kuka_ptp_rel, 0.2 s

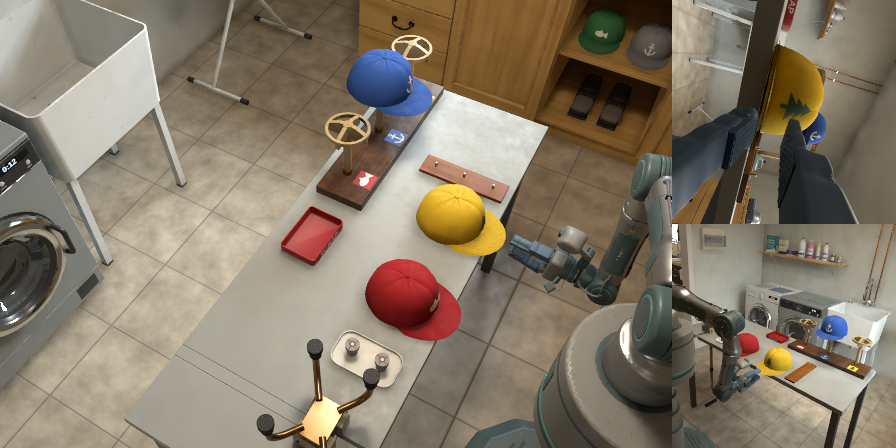R joints 65 93 99 104 97 -101, 429 -292 29, 98 17 7, -6 -2 100, 26. Torso joints 323. Base. Camera 127 772 1422, 40 -45 -80, -75 -66 0

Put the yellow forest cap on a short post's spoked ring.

PTP_REL {A1 -2.66, A2 0.77, A3 -1.07, A4 3.10, A5 0.04, A6 0.26}
